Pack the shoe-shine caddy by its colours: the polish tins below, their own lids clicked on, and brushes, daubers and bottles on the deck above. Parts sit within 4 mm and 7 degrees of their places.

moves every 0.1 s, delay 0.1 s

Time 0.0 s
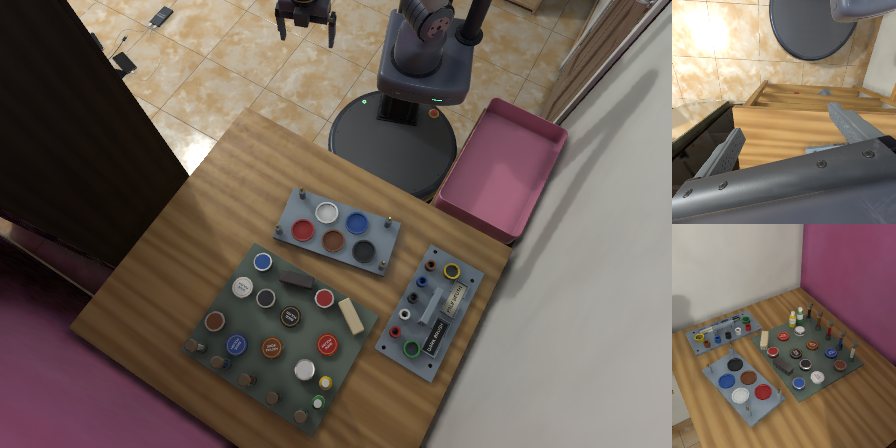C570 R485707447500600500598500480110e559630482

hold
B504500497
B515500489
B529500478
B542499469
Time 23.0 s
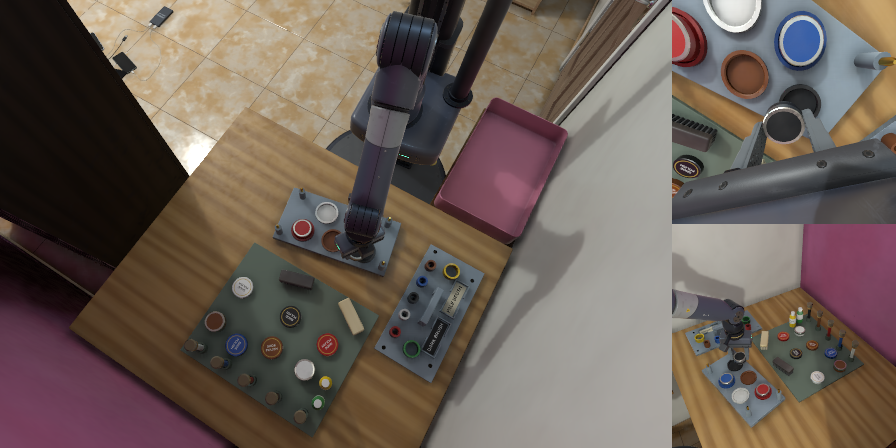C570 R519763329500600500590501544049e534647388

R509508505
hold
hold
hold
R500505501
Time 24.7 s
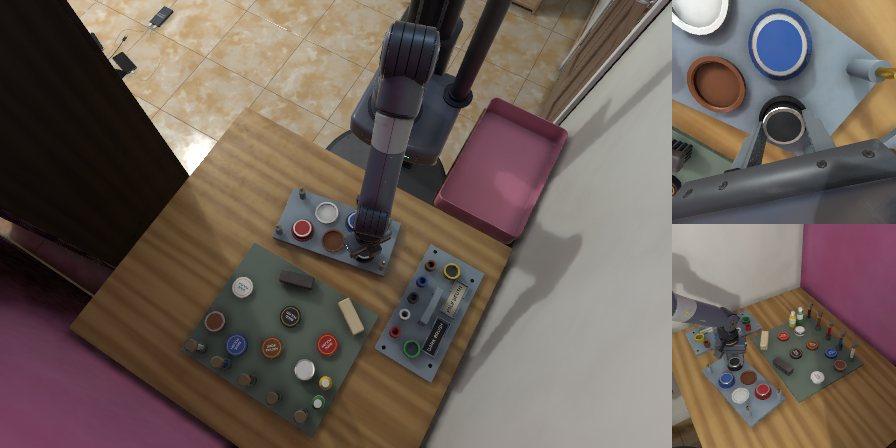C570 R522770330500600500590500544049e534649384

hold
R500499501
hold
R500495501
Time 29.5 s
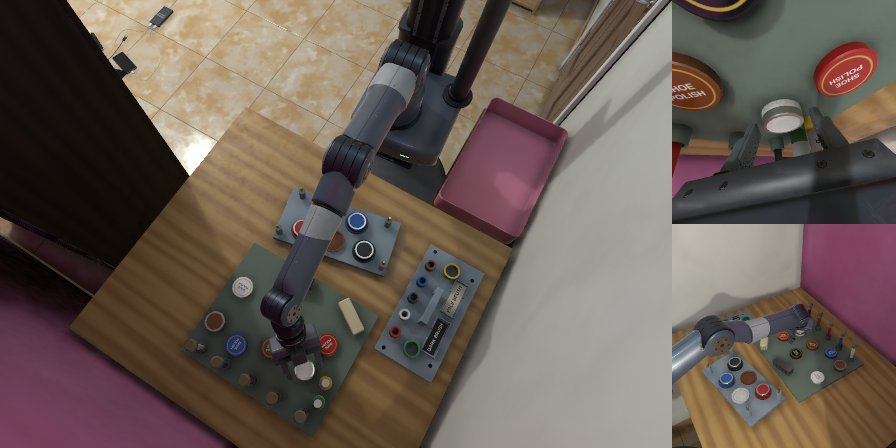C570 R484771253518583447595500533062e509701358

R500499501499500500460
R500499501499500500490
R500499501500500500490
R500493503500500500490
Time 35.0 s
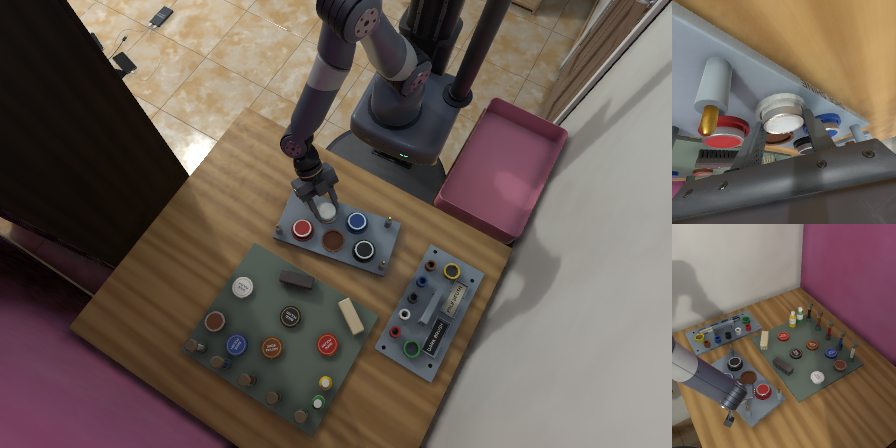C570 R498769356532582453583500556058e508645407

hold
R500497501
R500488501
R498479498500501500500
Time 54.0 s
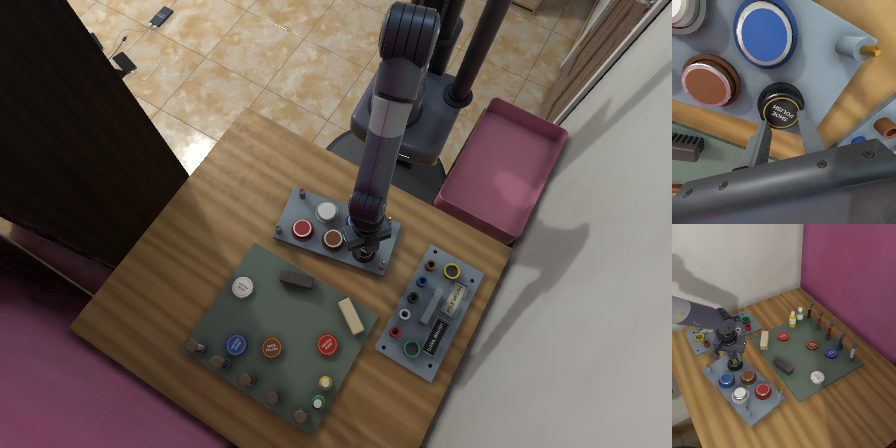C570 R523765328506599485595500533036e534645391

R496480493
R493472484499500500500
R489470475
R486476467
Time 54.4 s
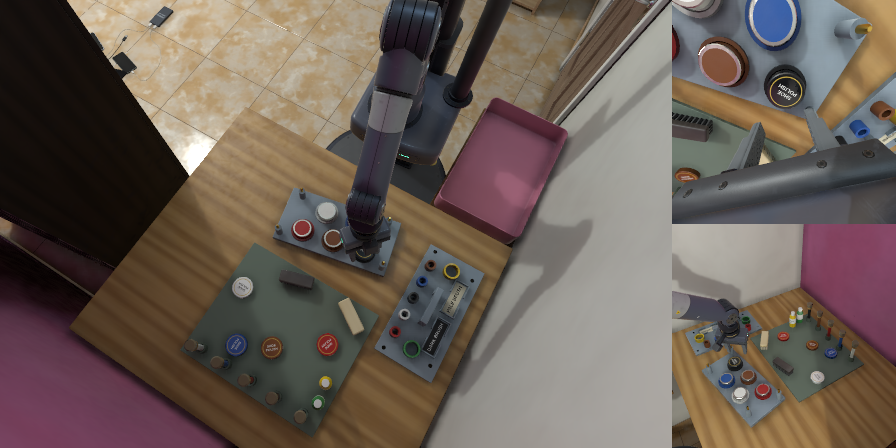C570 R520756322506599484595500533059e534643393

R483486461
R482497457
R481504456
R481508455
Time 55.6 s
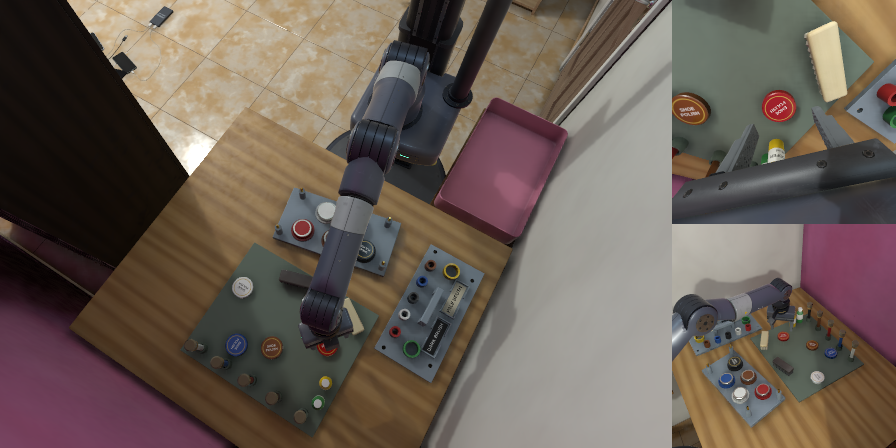C570 R498761270506599485595499533072e521686359

hold
hold
R500499501499500500500
hold
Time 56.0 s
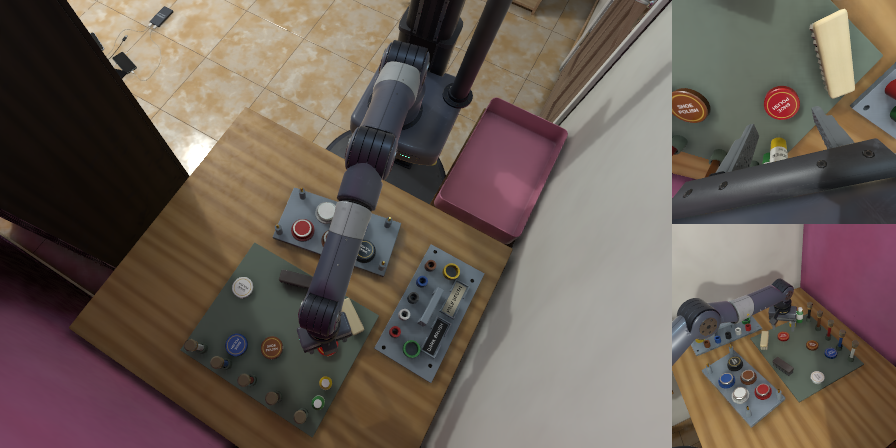C570 R498762269506599484595500533072e520690357

hold
R499507501
R499515501
R500519501
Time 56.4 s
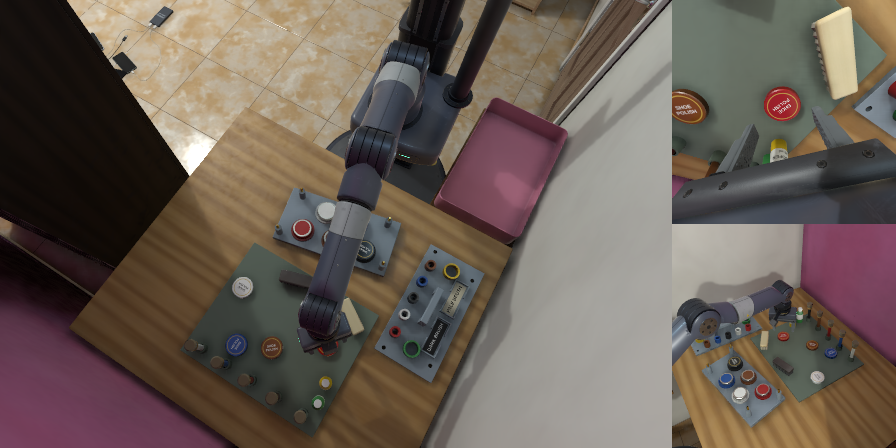C570 R498766269506598484595500533072e520691357

R500519501
R500516501
R500512501
R500506501
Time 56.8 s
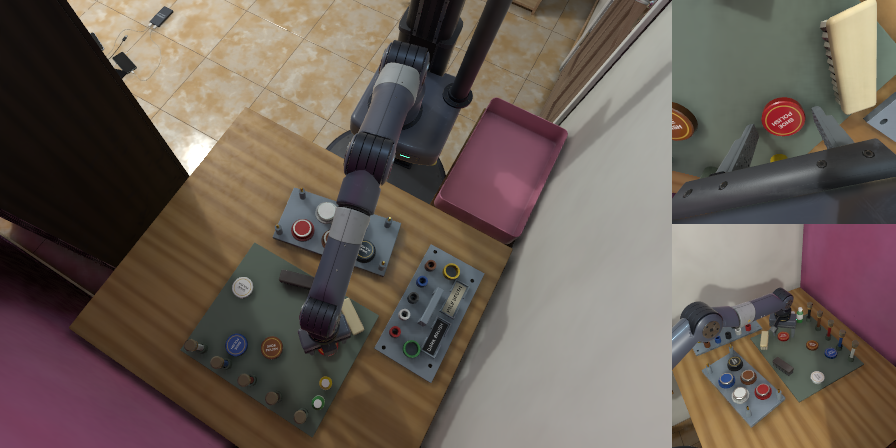C570 R498773269506598484595500533072e520694356

hold
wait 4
R500498501
hold
hold
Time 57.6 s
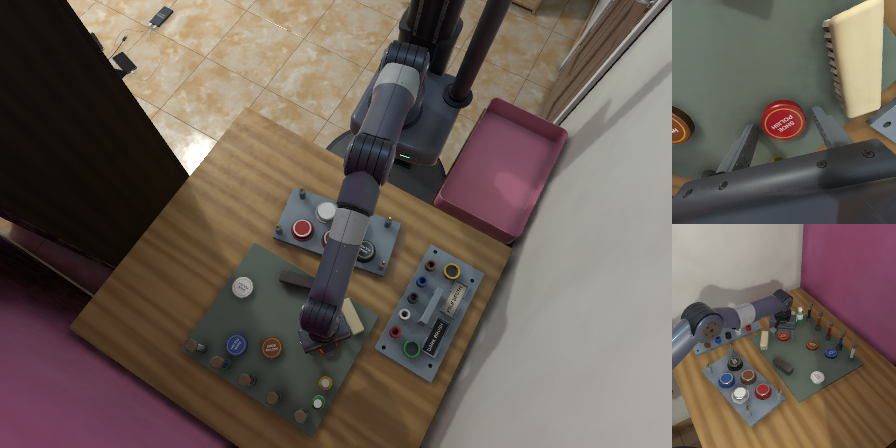C570 R498774269506598484595500533072e520694356

hold
R500499501500500500460
R500499501500500500460
R500499501500500500460
R500499501500500500460
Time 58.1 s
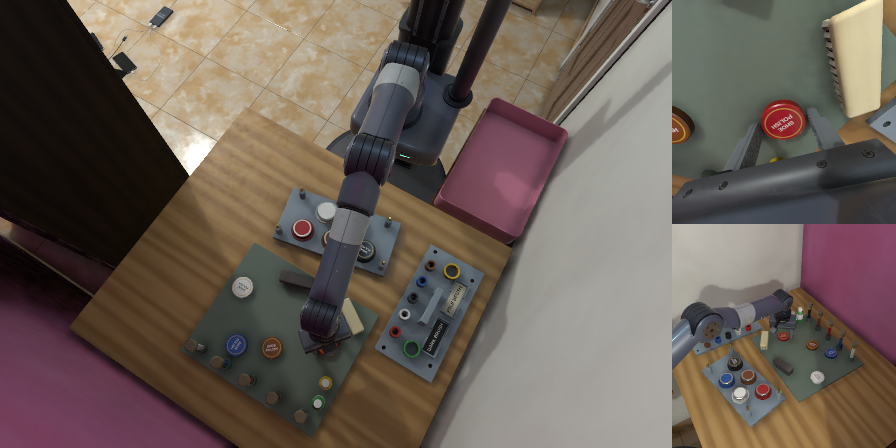C570 R498774269506598484595500533057e520694356

R500499501500500500490
R500499501499500500490
R499494502499500500490
R499485504
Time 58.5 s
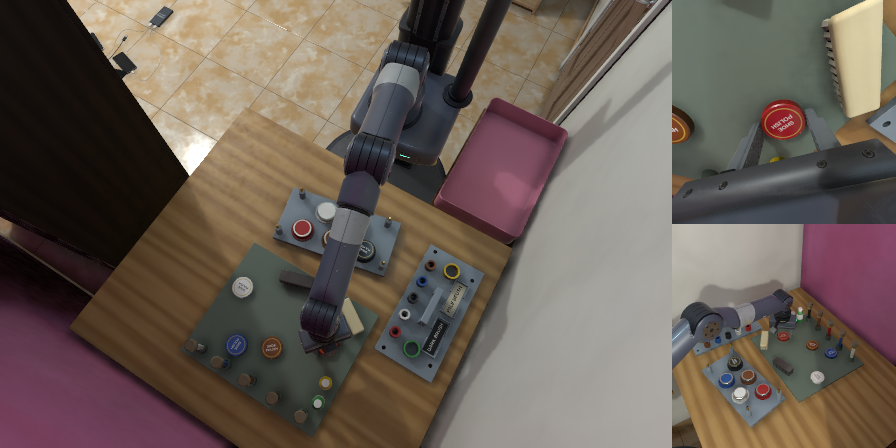C570 R498773269506598483595500533056e520694356

R497475512
R494469524500498500500
R491469536500497500500
R491474543501496500500
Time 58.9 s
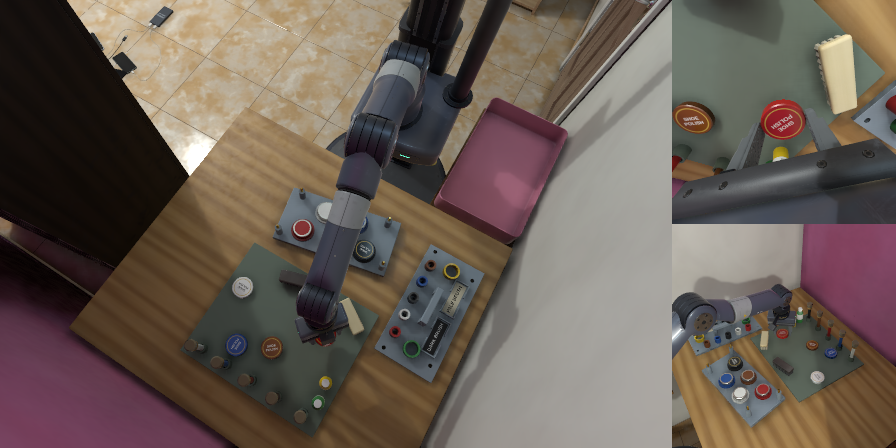C570 R496763276506598483594501534056e520683361

R490481546501496500500
R489489548501495500500
R488495550500495500500
R488497551500494500500
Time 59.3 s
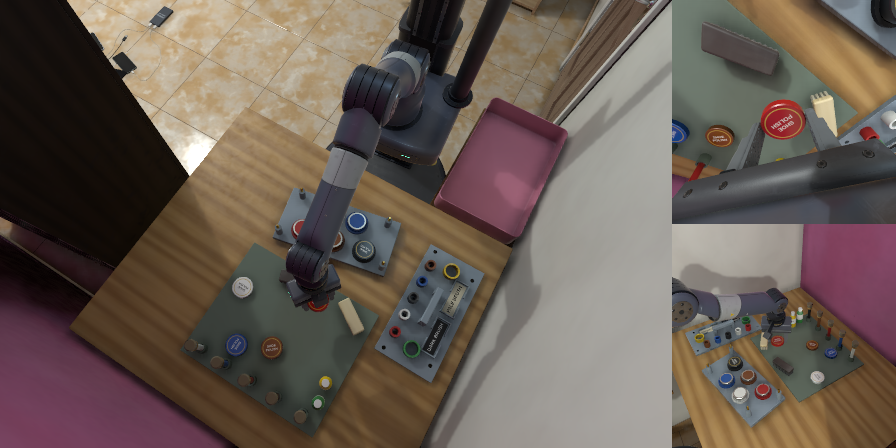C570 R492756296507598484591500541056e519664373

R488498551501494500500
R489499551501494500500
R489500550500495500500
R488501550500495500500
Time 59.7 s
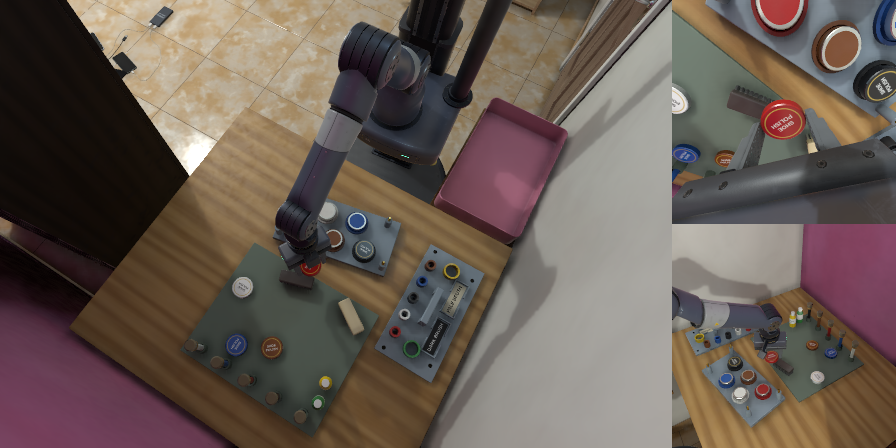C570 R486756321509598484587500549056e517650389

R489505549501495500500
R490510547501496500500
R491513538500497500500
R494513526500498500500
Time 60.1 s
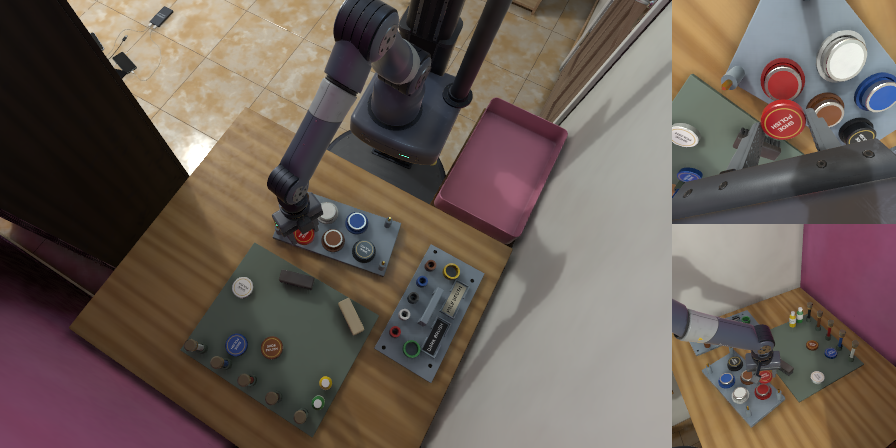C570 R482759339510598485584500554056e515646397

R497510515
R499505506
hold
hold
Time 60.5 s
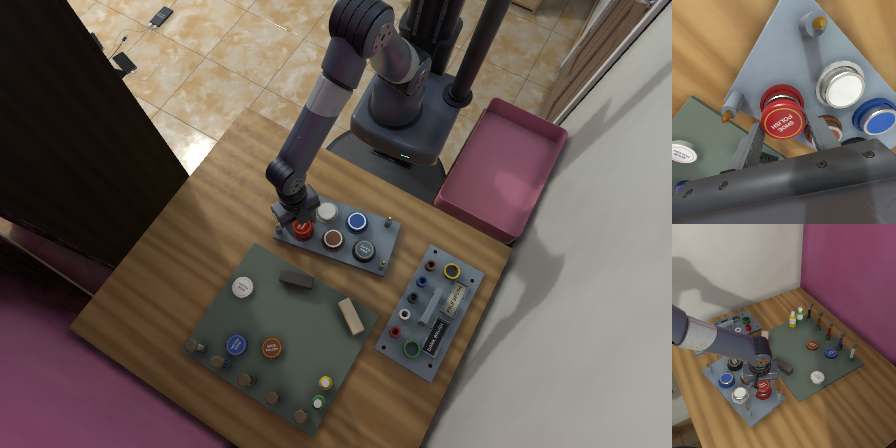C570 R481763344510598485583500555056e513646399

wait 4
R500500500
hold
hold
hold
R500504502
R500508503
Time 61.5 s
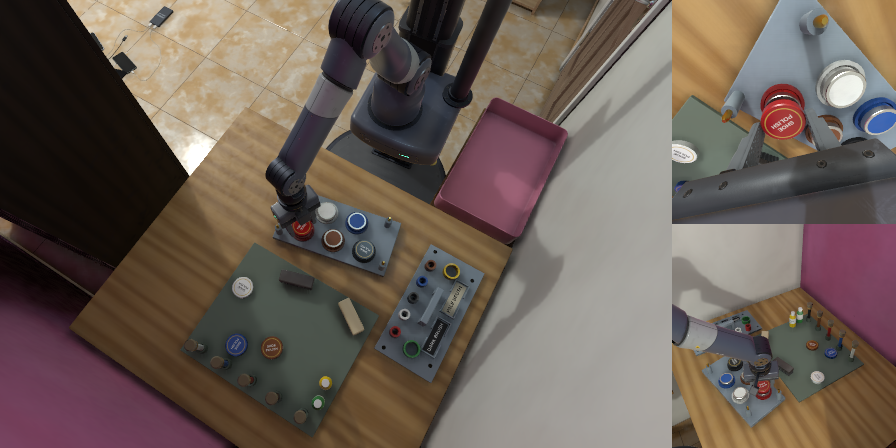C570 R481764344510598485583500555056e513647398

R500507502
R500505501501500500500
R500504501
R500503501
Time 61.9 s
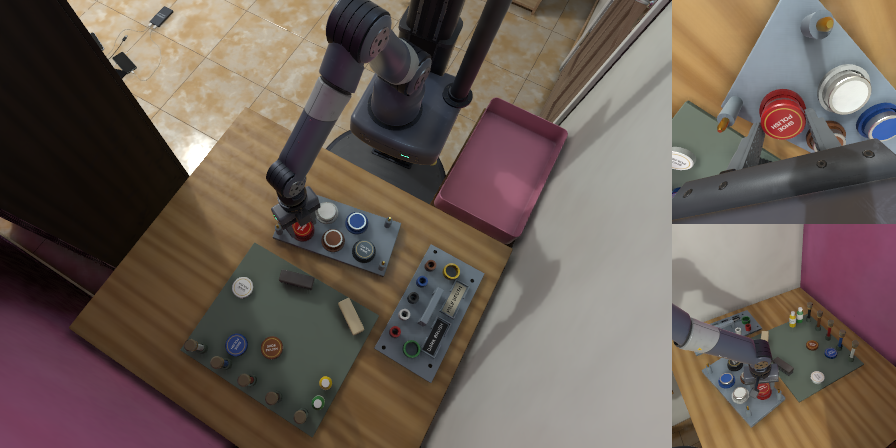C570 R481766344510599486583500555056e512648397

R500503501
R500503500
hold
hold
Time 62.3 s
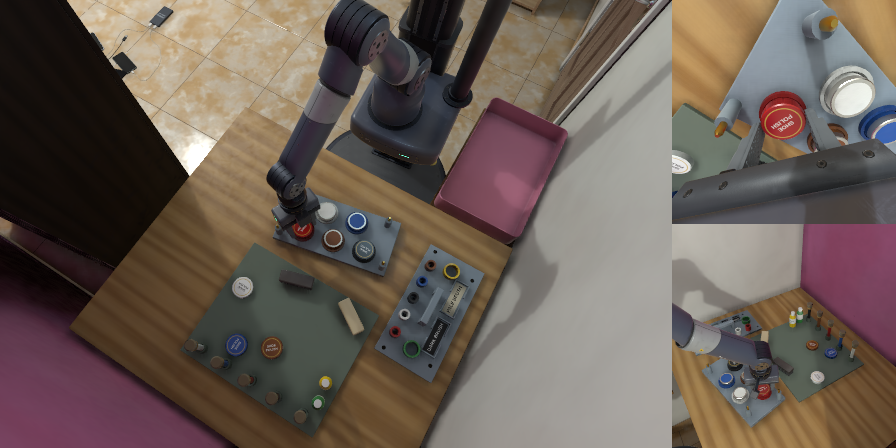C570 R481768344510599486583500555056e511648396

hold
R500500501500500500510
hold
hold
hold
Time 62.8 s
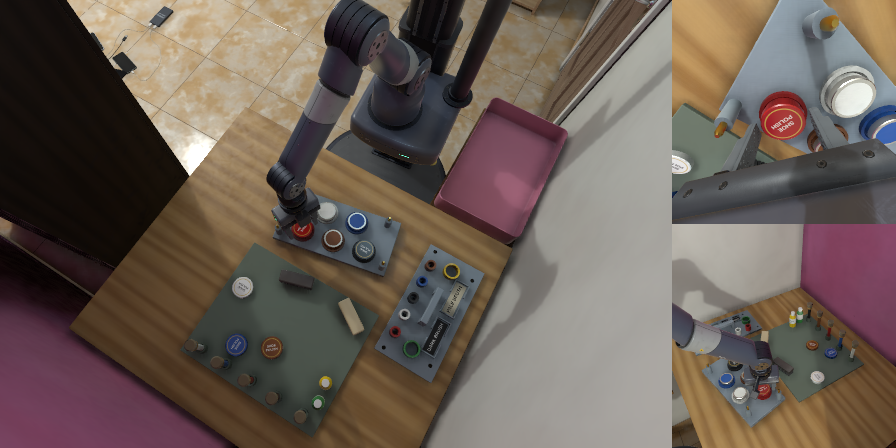C570 R481768344510599486583500555066e511648396

R502496499
R504490496
R504489496
R502494498
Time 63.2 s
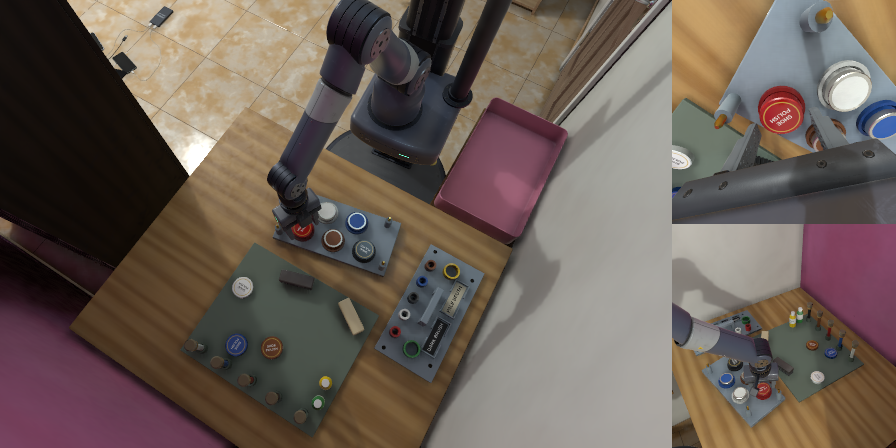C570 R482766343510599486583500555066e512648397

hold
hold
hold
R500499501499500500471
hold
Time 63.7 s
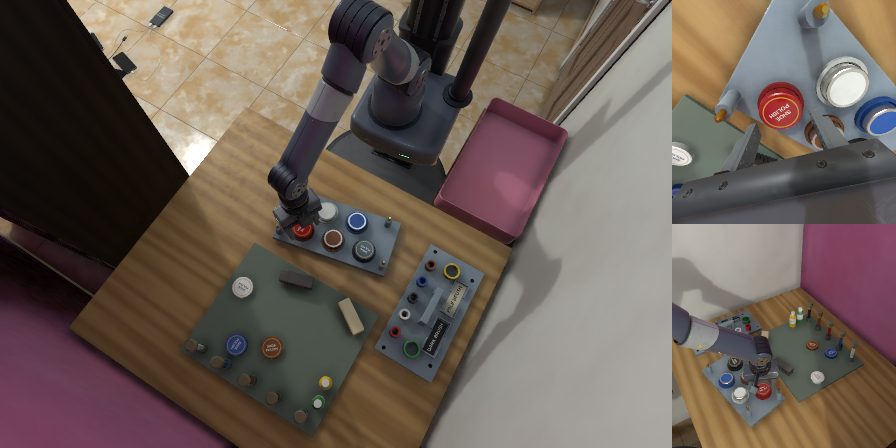C570 R482765343510598486583500555066e513647397

hold
hold
hold
hold
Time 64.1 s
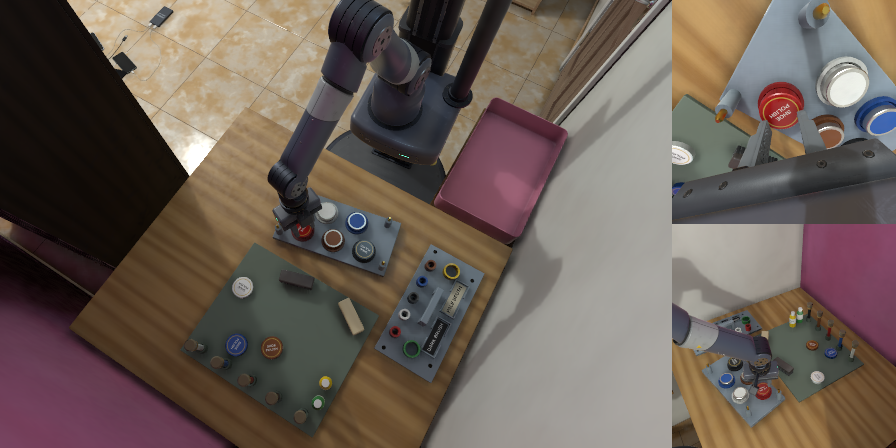C570 R482765343510598485583500555037e513647397

R500503501
R500507500
R500510500
R501514500
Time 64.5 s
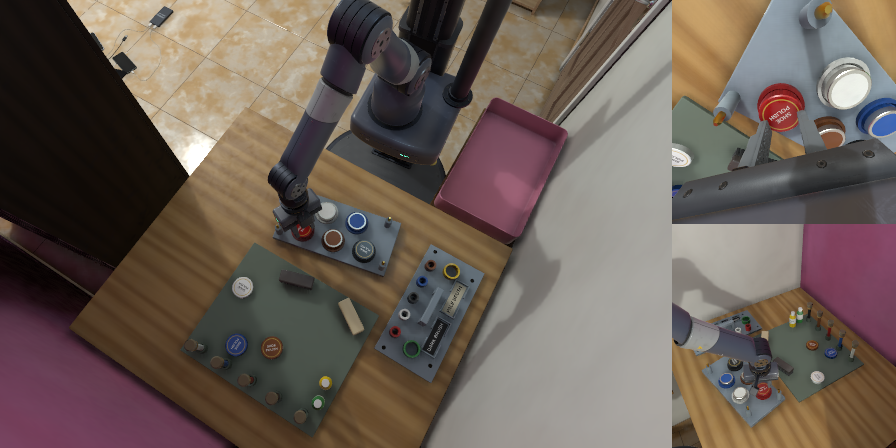C570 R482766343510598485583500555037e512648396

R501516500
hold
R501510500
R500500500
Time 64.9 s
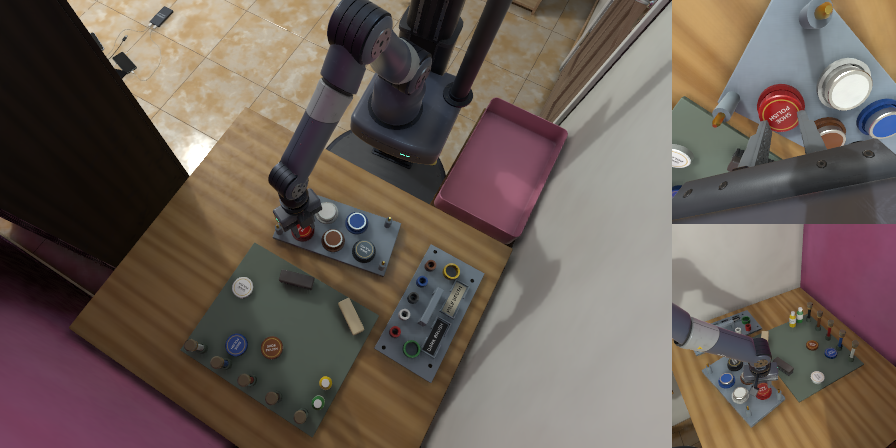C570 R482766343510598485583500555037e512648396

R500495500
R500495500
hold
hold
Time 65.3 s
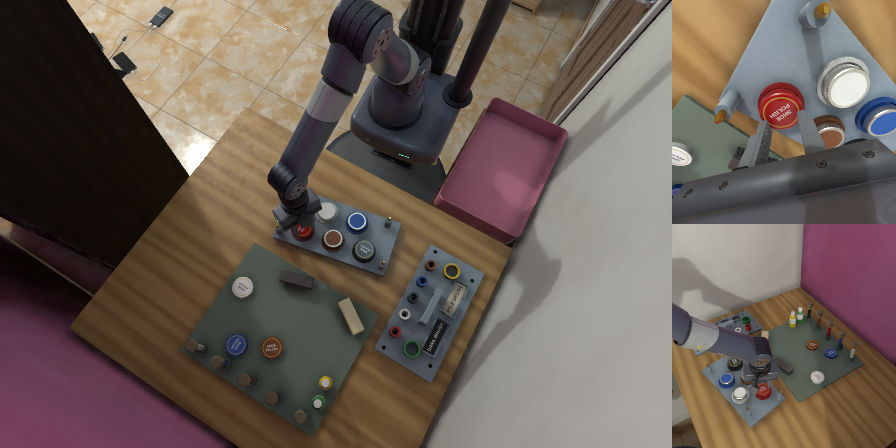C570 R482765343510598485583500555037e513647397

R495490496500500501536
R488483490501500501500
R477483478502500501500
R467488469503500502500
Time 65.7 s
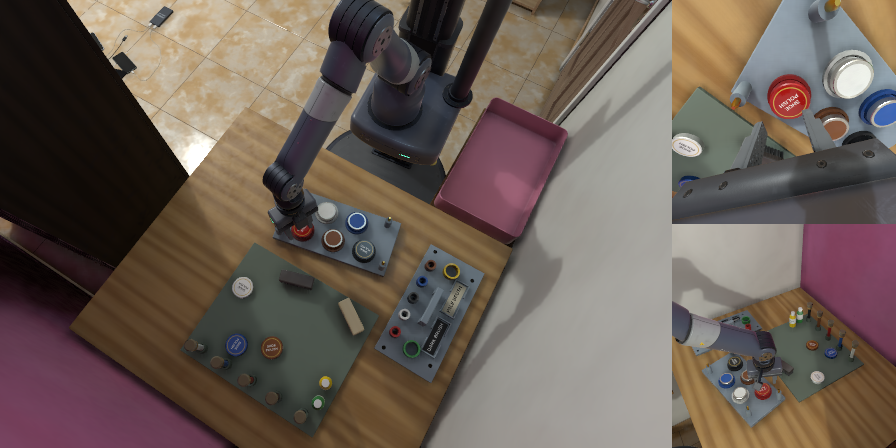C570 R478760339509599486583500555053e513647397

R462494464504500503500
R461499463505500503500
R461504464504500504500
R461507464504500504500
